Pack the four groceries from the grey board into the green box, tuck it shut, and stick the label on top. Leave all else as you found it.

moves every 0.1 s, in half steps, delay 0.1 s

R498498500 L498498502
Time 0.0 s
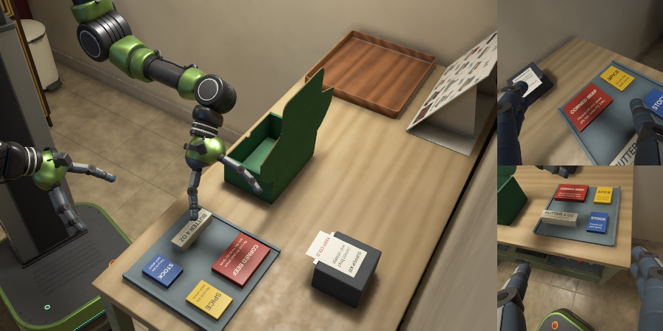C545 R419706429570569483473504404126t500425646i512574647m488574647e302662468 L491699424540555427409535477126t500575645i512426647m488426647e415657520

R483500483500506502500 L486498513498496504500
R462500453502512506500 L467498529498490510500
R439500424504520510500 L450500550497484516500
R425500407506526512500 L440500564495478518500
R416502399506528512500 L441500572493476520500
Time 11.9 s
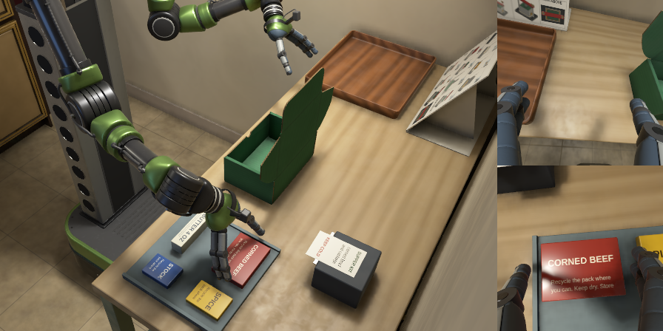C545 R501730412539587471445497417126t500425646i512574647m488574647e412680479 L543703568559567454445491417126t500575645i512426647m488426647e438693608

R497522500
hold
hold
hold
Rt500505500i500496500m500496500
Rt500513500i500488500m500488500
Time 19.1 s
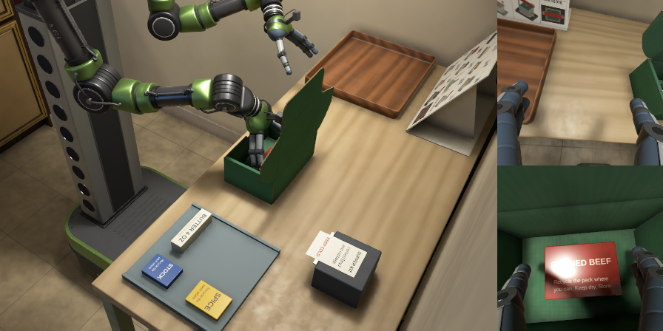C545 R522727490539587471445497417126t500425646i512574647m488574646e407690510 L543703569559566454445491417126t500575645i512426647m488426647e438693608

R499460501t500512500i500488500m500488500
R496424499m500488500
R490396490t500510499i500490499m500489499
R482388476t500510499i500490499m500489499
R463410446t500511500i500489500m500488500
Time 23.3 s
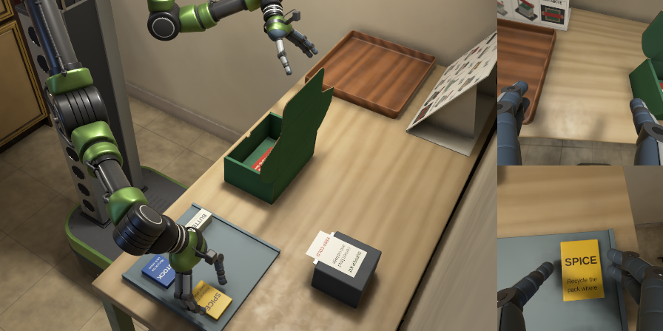C545 R484732386538587468445493417069t500457646i512542647m488543647e410672464 L543703568559567454445491417126t500575645i512426647m488426647e437693608

hold
hold
hold
Rt500504500i500496500m500496500
Rt500512500i500488500m500488500
Ri500488500m500488500
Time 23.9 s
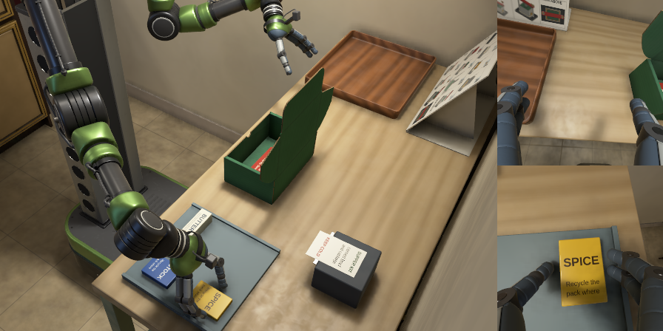C545 R484734386538587468445493417066t500457645i512541647m488541647e410672464 L543703568559566454445491417126t500575645i512426647m488426647e437693608

Rt500504500i500498500m500497500
Rt500502499i500498499m500496499
Rt500505499i500497499m500493499
Rt500508498i500494499m500492499
Rt500507499
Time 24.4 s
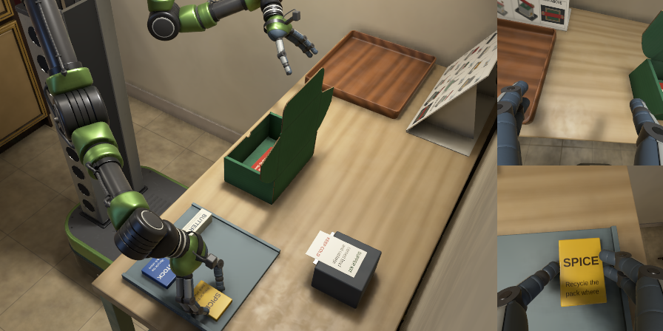C545 R484734386538587467445493417051t500466645i512531646m488537646e410672464 L543703568559566454445491417126t500575645i512426647m488426647e438693608

Rt500508499i500495500m500489499
hold
Ri500494499
hold
R499494504
R497466508
R497432520
R497416551
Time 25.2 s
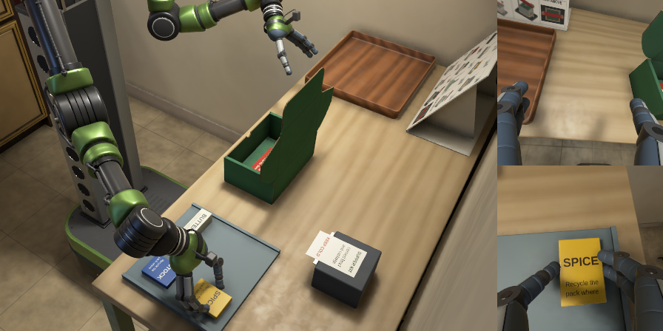C545 R484731387538587467445493417050t500466645i512531646m488536647e410673465 L543703568559567454445491417126t500575645i512426647m488426647e438693608

R498422586
R500432613
R501440626
R502446630
R505450630
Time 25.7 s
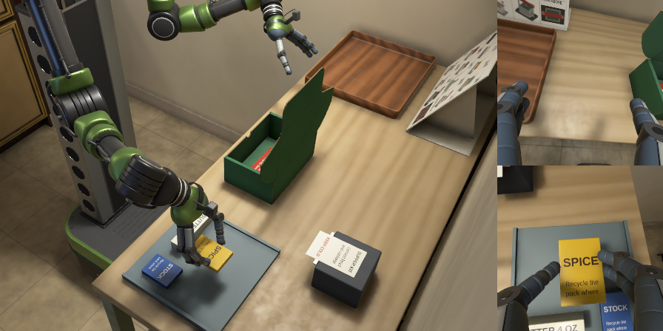C545 R484714410538587467445493417050t500466645i512530646m488536647e404684482 L543703569559566454445491417126t500575645i512426647m488426647e437693608

R511454630
R519460630
R532470629
R543478626
R555488623
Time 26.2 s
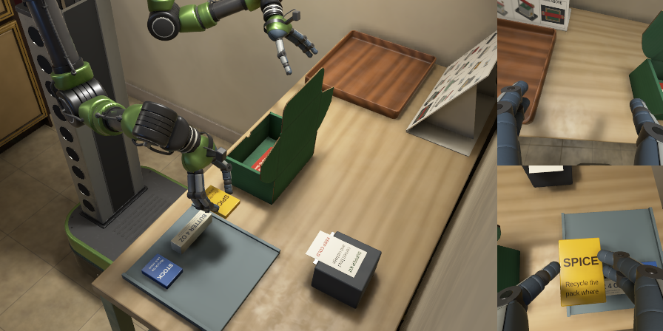C545 R488706436538587467444493417050t500466645i512530646m488536647e401689495 L543703569559566454445491417126t500575645i512426647m488426647e438693608

R565496619
R572502618
R573502616
R573504616
R573504616
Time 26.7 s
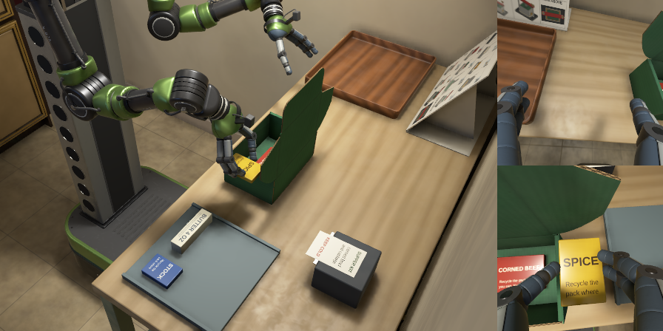C545 R503706462537587467444493417050t500466645i512530646m488536647e402690503 L543703569559567454445491417126t500575645i512426647m488426647e438693608

R575504615
R572502612
R562502599
R549500581
R530502550
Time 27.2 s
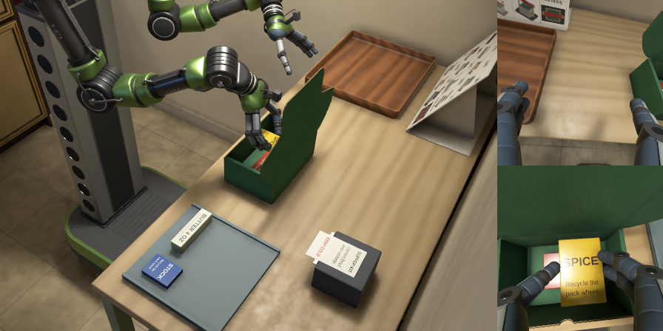C545 R519707486537587467444492417050t500466645i512530646m488536647e410689508 L543703569559567454445491417126t500575645i512426647m488426647e438693608

R514498523
hold
R497498500
hold
hold
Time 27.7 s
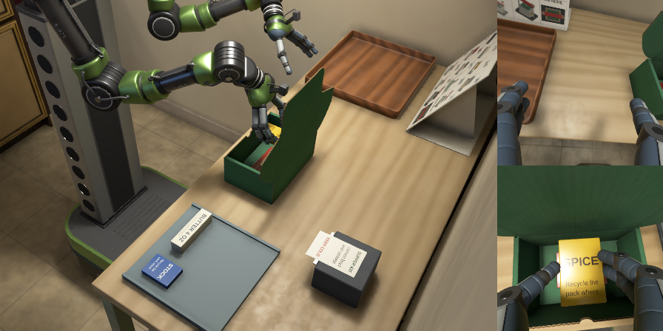C545 R522707491538587467445493417050t500466645i512530646m488536647e412688510 L543703569559566454445491417126t500575645i512426647m488426647e438693608

hold
R496498499
R496498496
hold
hold
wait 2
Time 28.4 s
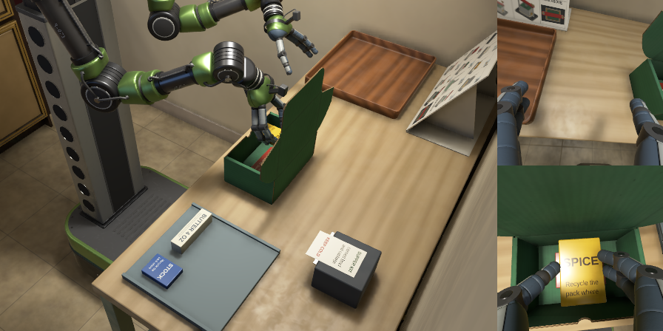C545 R522707490538587467445493417050t500466645i512530646m488536647e412688510 L543703569559566454445491417126t500575645i512426647m488426647e438693608

R497528500
R497558500
R496584501
R497590500
R496586501
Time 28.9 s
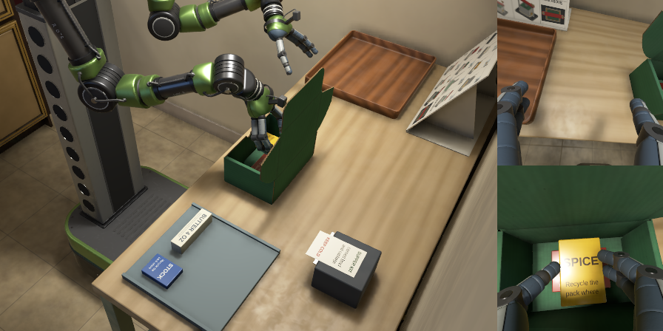C545 R522717490538587467445493417050t500466645i512530646m488536647e410689510 L543703569559566454445491417126t500575645i512426647m488426647e438693608

R497572500
R497552500
R497534500
R497518500
hold
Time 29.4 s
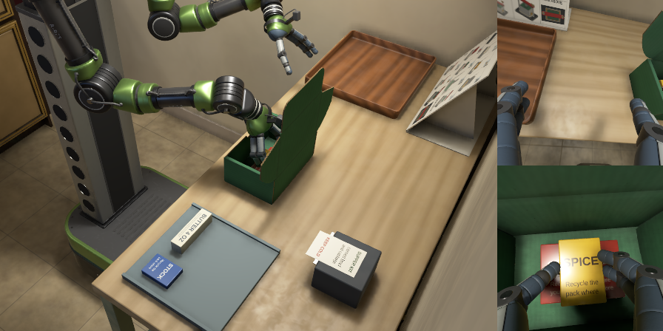C545 R522731490538587467445493417050t500466645i512530646m488536647e407690511 L543703569559566454445491417126t500575645i512426647m488426647e438693608

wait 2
Rt500504499i500497499m500495499
R499492501t500501500i500499500m500499500
R499460501t500498500i500502500m500502500
R497422500t500497500i500503500m500503500
R497390497t500496500i500505500m500504500
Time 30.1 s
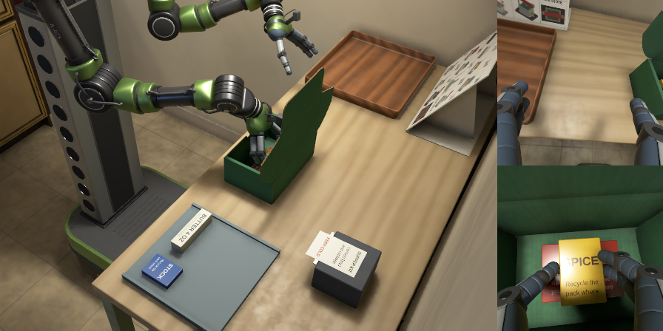C545 R522726490538587467445493417054t500464645i512532646m488538647e407689510 L543703569559566454445491417126t500575645i512426647m488426647e438693608

R490380490t500494500i500509500m500506500
R470392470m500503500
R448416445501500501500i500506500m500501500
R425452422
R414478408
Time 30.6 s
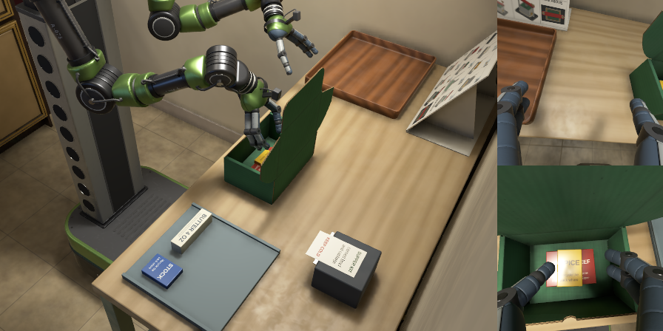C545 R517706484538587468445493417065t500458645i512540646m488542647e409689509 L543703569559566454445491417126t500575645i512426647m488426647e438693608

R410496404
R408502402
R410502404500500503500
R410504404
R410504404
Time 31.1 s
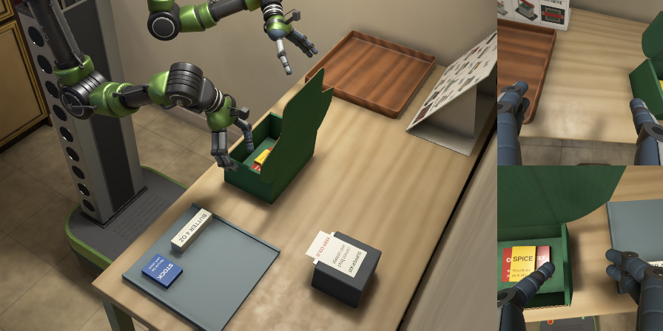C545 R495705461537587469445493417066t500458645i512541646m488542647e398691505 L543703569559566454445491417126t500575645i512426647m488426647e438693608

R408506402
R411508402
R413514401
R417522399501500501500
R421528398
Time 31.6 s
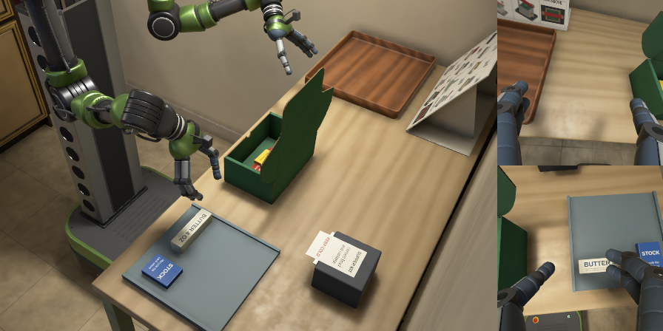C545 R477707441537587469445494417066t500458645i512541646m488542647e394691502 L543703569559566454445491417126t500575645i512426647m488426647e438693608

R425534397
R427540398500502503500
R428544399
R431544402
R439538414
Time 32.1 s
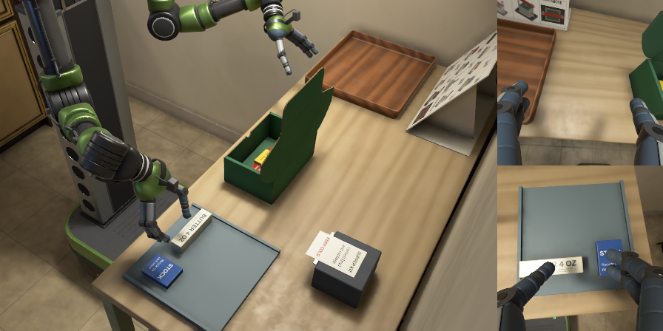C545 R461716418536588470445494417066t500458645i512541646m488542647e393690494 L543703568559566454445491417126t500575645i512426647m488426647e438693608

R452530429
R469518457
hold
hold
hold
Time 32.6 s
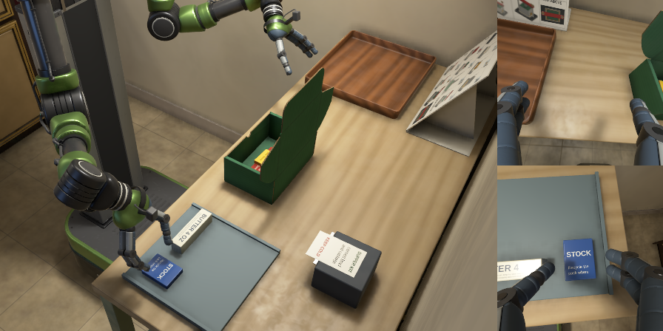C545 R453721406536588470445494417066t500458645i512541646m488542647e392688487 L543703568559566454445491417126t500575645i512426647m488426647e438693608

hold
hold
hold
R500498503
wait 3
R508520497
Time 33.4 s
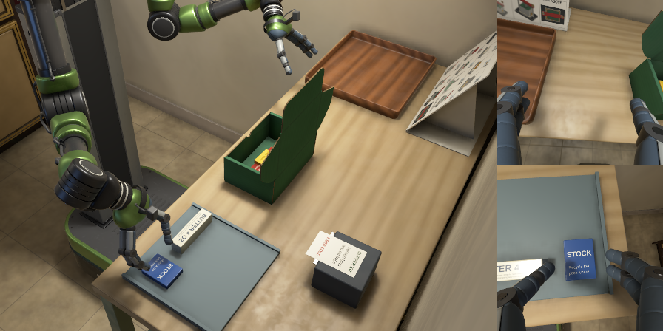C545 R454721406536588469445493417066t500458645i512541646m488542647e392688487 L543703568559566454445491417126t500575645i512426647m488426647e438693608

R516540490
R518554490
R514552492
R507544496
R501534499500500500500
